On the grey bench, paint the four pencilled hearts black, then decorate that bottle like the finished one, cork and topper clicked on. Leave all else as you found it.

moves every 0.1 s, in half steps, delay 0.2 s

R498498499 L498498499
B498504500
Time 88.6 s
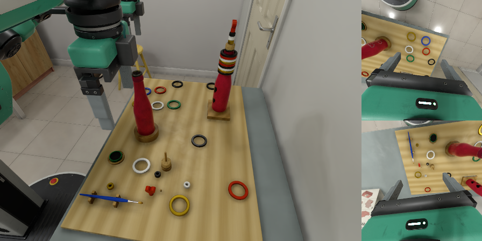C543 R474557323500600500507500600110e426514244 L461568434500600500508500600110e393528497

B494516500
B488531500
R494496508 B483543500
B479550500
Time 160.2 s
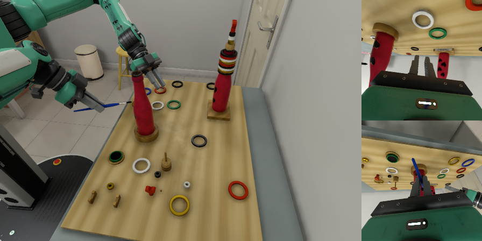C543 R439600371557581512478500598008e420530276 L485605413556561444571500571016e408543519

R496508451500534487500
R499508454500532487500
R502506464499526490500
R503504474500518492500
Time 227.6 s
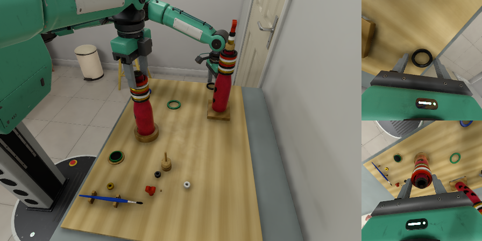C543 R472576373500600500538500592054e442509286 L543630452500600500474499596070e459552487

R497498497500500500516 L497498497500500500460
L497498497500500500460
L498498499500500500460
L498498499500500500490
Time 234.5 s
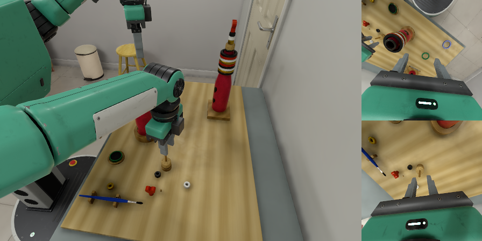C543 R493610339500600500541500591027e441532265 L471563403500600500477500597070e441510494

L487516598e452538577
L487520596e449540574
L488520593
L488520585
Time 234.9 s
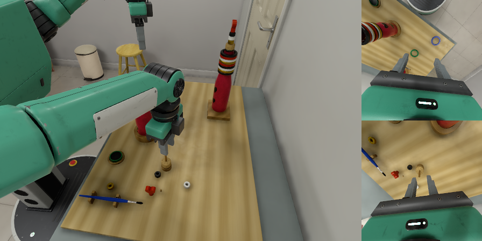C543 R493610339500600500541500591027e441533265 L469567424500600500477500597070e430518511

L491518567
L493512546
L496504522
L497500505
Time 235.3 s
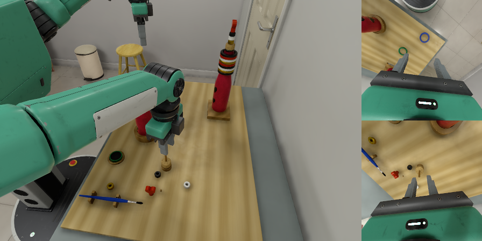C543 R493610339500600500541500591027e441532265 L467571441500600500477500597070e421526522

hold
hold
hold
hold
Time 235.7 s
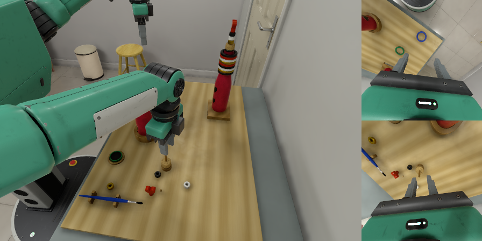C543 R493610339500600500541500591027e441532265 L467572442499600500477500597070e421527522

L497496497
R499498496 L496496495
hold
hold
hold
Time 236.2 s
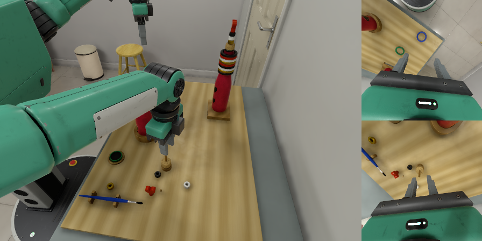C543 R493610339500600500541500591027e441533264 L467572442499600500477500597070e421526522

R489508497
R480518496
R484530496
R491540498
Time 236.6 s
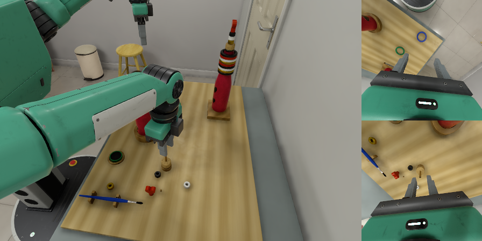C543 R492611338500600500541500591027e441533264 L467572442499600500477500597070e421526522

R496546499
R498544499
R499532498
R500520500
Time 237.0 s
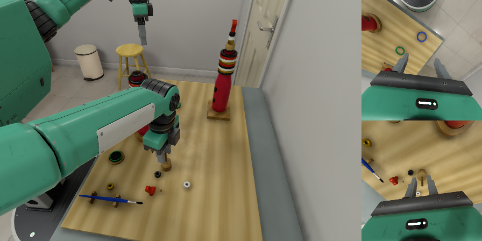C543 R490621338500600500541500591027e442538264 L467572442499600500477500597070e421526522

hold
R498502499
R498500499500500500472
hold
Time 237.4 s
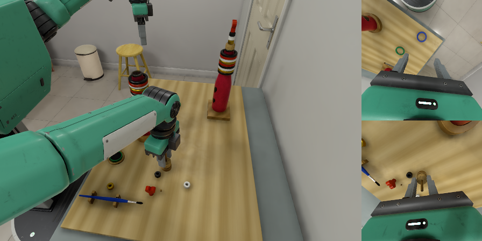C543 R490624338500600500541500591027e443540264 L467572442499600500477500597070e421526522

hold
R499502498500500500509
hold
hold
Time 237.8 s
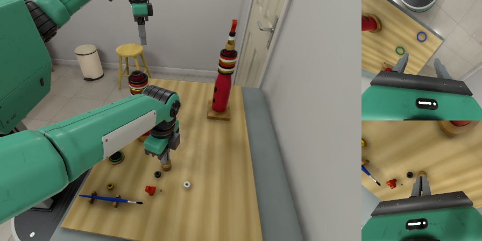C543 R490623338500600499541501591011e443539264 L467572442499600500477500597070e421526522

hold
hold
R501496498
R503494497501500498500
R503494497
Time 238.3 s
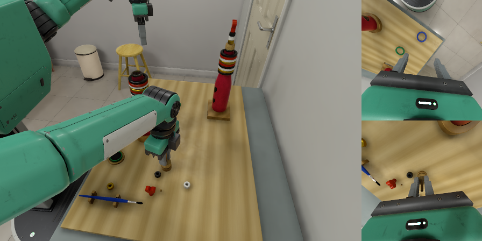C543 R490623338500600499541501591014e443539264 L467572442499600500477500597070e421526522

hold
hold
R498500499500500500485
hold
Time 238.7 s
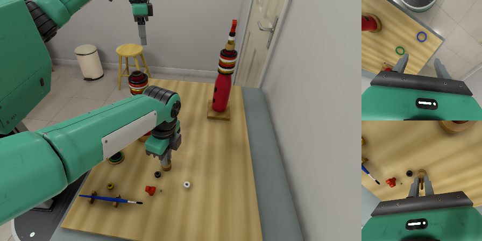C543 R491623338501600500541500591014e442539264 L467572442499600500477500597070e421526522

hold
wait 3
R498496501
R498480499
R498456501
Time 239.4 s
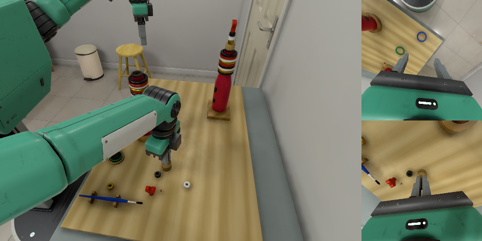C543 R491623338501600500541500591005e442539264 L467572442499600500477500597070e421526522

R495430504
R490412509
R486400517e492454509
R482396524501498502500e491448513
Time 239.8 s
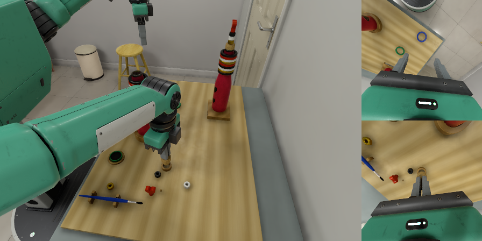C543 R491612338501600500541500591005e441534263 L467572442499600500477500597070e421526522

R479398529e493448517
R478400532
R477402534
R476406538500498500500
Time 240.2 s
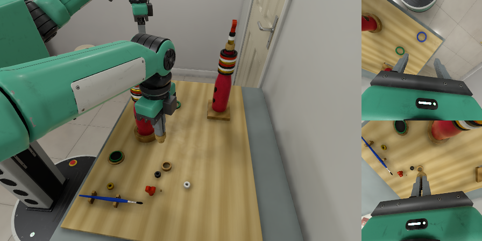C543 R487591344500600500540500591005e439522266 L467572442499600500477500597070e421526522

R473406543
R470410547e496454537
R465416556500498500500e497450545
R462426561
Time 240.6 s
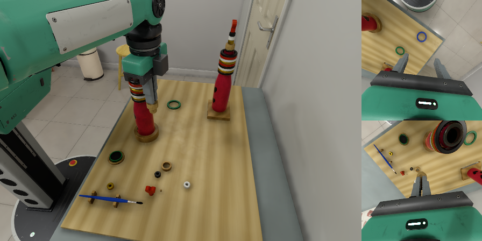C543 R483571353500600500540500592005e438512272 L467572442499600500477500597070e421526522

R462442568
R464462567
R470482555
R479498535
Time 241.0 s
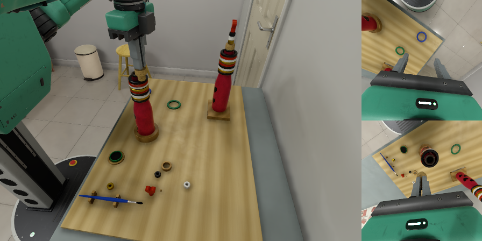C543 R475556366500600500539500592005e438504283 L467572442499600500477500597070e421526522

R488510514502498499500
R494514502
R497510497
hold
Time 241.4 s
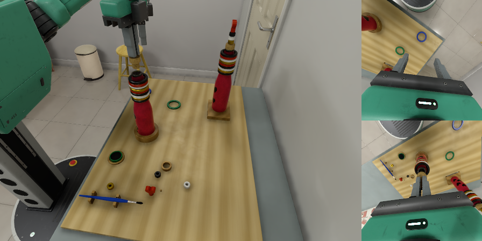C543 R472557373500600500538500592005e439504286 L467572442499600500477500597070e421526522

hold
hold
hold
hold
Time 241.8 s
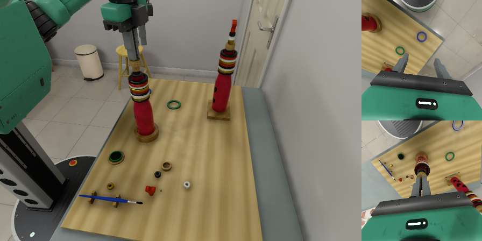C543 R472558373500600500538500592005e439505286 L467572442499600500477500597070e421526522

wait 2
R499504498
R499510498
R499514498e503502503
R498514499
R498516499
